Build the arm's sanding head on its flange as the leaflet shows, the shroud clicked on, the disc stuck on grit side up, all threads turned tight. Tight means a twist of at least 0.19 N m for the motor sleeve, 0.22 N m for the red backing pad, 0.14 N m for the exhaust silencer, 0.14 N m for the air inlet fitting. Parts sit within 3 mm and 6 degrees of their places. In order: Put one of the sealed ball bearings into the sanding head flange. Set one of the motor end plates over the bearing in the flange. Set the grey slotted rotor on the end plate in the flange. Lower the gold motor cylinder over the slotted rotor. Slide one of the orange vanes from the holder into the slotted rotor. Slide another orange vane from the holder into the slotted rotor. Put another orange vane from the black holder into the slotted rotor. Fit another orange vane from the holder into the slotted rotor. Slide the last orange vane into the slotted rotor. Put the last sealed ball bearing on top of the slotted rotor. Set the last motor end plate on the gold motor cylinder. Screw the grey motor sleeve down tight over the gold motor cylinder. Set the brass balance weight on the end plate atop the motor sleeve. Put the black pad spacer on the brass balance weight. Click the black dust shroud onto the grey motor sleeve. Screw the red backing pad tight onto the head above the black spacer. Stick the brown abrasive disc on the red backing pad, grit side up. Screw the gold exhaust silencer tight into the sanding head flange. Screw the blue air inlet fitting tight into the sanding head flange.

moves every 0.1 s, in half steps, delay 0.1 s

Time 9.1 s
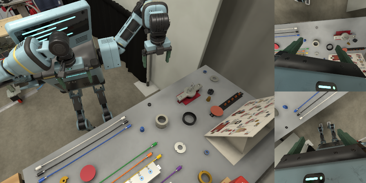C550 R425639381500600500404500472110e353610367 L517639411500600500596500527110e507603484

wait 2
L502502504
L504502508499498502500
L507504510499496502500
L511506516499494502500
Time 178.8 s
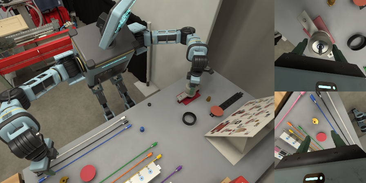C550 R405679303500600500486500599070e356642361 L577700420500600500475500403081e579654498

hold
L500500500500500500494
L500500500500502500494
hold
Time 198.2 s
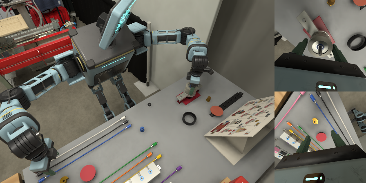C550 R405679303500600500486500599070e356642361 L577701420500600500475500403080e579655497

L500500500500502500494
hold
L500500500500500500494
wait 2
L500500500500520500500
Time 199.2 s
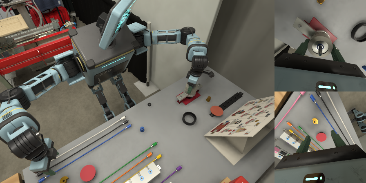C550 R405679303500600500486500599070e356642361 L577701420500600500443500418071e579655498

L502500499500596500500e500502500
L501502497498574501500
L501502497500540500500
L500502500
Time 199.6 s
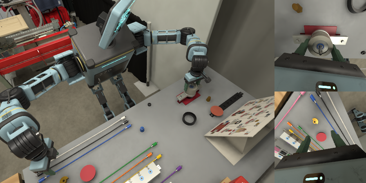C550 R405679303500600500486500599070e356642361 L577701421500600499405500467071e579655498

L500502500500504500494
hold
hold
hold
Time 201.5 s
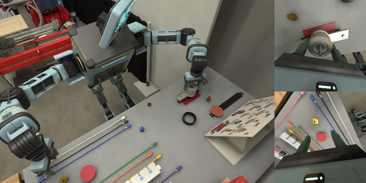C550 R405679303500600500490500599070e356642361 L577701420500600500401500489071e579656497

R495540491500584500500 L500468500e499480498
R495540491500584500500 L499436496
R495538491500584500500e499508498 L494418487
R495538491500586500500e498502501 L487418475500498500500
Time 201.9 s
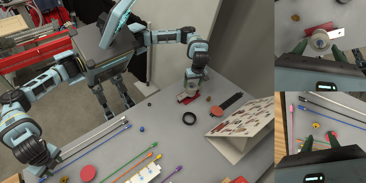C550 R404688301500600500551500586050e356645361 L577691420500600500400500492082e579652497

R497538491500586500500 L474446446500478500500
R495540491500586500500 L462476418500458500500
R495540491500584500500 L456490405502450499500
R495540491500586500500 L453490404500448500500e463478409
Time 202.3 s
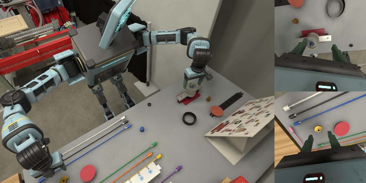C550 R403695300500600500590500545050e356647361 L571682409500600500403500476082e576647484

R495538491500586500500 L455490408499448498500
R495536491498586501500 L461490414499450498500
R497538491500586500500e502508499 L468494428497460499500
R497540491500584500500e504504499 L477498449497472499500
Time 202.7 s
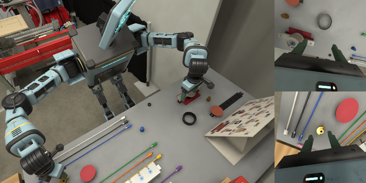C550 R402704298500600500598500480050e356650360 L561679389500600501420500440082e566643463

R497534492500580500500 L487498475500486500500
R496528495500572500500 L496498493500496500500
R497518497500544500500
R499508498
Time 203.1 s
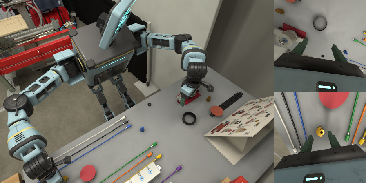C550 R401712296500600500566500425050e357652359 L558679382500600500429500430082e561642457

hold
hold
R500500500500500500500
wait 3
R502500499 L502500499
R503500501
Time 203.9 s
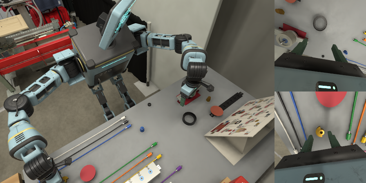C550 R401713296501600500564500423050e357652359 L558679382500600500428500430082e562642457

hold
hold
hold
R500514500498502501500
R498530501
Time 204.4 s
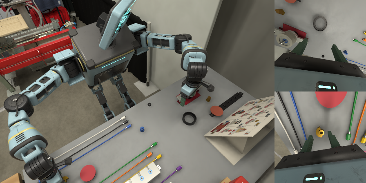C550 R401713296501600500564500423050e357652359 L558679382500600500428500430082e562642457

R498532501500502500500
R500524500
R500514500
R500504500
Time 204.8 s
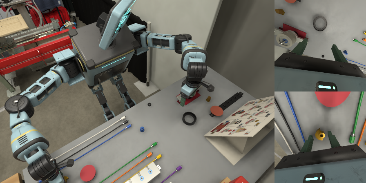C550 R401719296500600500563500422050e357654359 L558679381500600500428500430082e562642457

hold
R500500500500500500460
R500500500500500500460
R500500500500500500460
R500500500500500500466
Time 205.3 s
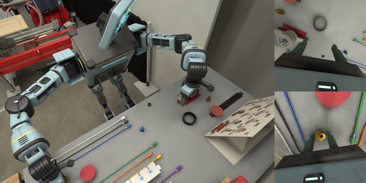C550 R401720296500600500563499422034e357654359 L558679382500600500428500430082e562642457

hold
hold
R503468501
R509438508500498500500
R533440531500484500500
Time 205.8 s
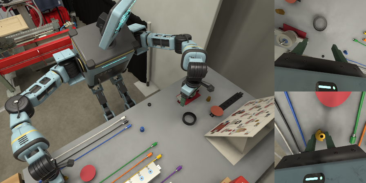C550 R401719296500600500563500422031e356654359 L558679382500600500428500430082e562642457

R556458555500466500500e496476506
R570468565500450500500
R573474568503440501500
R574478570503434501500
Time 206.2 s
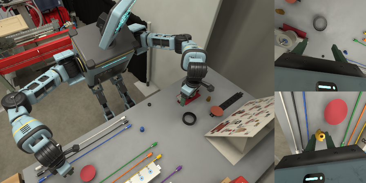C550 R412706306501600499580499439031e356649360 L558679382500600500428500430082e562642457

R573478568500434500500
R573478568500434500500
R576478570502434499500e533478491
R575478568502436499500
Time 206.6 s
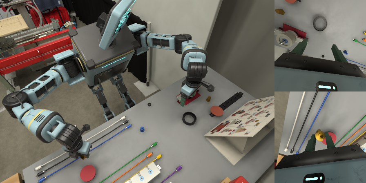C550 R428702322500600499599500486031e360647359 L558679382500600500428500430082e562642457

R573478568500436500500
R573478568500434500500
R573478568502436499500
R573478568502436499500
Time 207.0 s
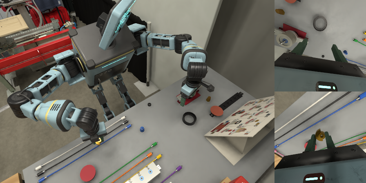C550 R445697337500600499593500536031e370642356 L558679382500600500428500430082e562642457

R573478568500434500500e561478494
R573478568500434500500e566476497
R573476568500436500500e571480499
R573478568500436500500e575482503
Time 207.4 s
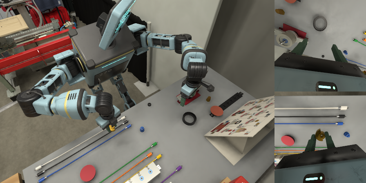C550 R461692353500600499564501577031e384638355 L558679382500600500428500430082e562642457

R573478568500436500500
R573476568502436499500
R571478569502436499500
R573478568500436500500
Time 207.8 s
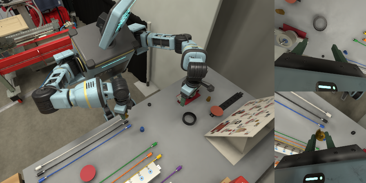C550 R477687368500600500519500598031e401635356 L558679382500600500428500430082e562642457

R573478567500436500500
R573478567500436500500e582492530
R570480565500438500500e577488536
R555484551500452500500
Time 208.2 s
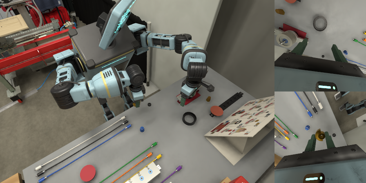C550 R494682383500600500469500595031e420633361 L558679382500600500428500430082e562642457

R540488537500466500500 L500500500
R519494519501482497500
hold
R499498498500500500500
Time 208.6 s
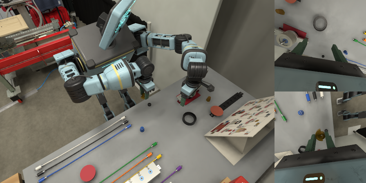C550 R503680392499600500445500583031e430632367 L558679382500600500428500430082e562642457

hold
hold
hold
B501503500
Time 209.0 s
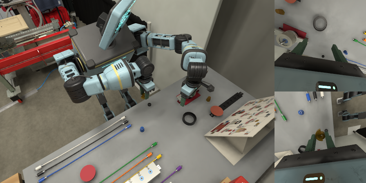C550 R503679392500600500444500583031e430632367 L558679382500600500428500430082e562642457

B502506500
B502511500
B503515500
B504519500
